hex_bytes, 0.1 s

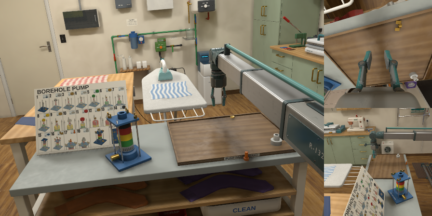R 237 464 1273, 0 100 0, 100 0 -10, 34. Camera 581, -3 35 94, 100 8 0

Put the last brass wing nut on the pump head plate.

8A18B58447FB7FF844A55
